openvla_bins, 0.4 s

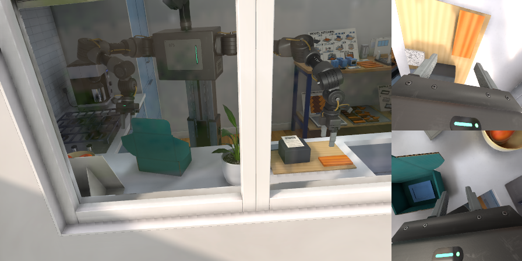R -345 -18 1451, -3 99 12, -94 -7 34, 40. L 600 38 1309, 8 89 44, -2 45 -90, 86. Base. Camera 779, -9 -90 -43

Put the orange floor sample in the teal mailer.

128 128 128 128 128 128 94 153 135 114 128 127 128 200 128 128 128
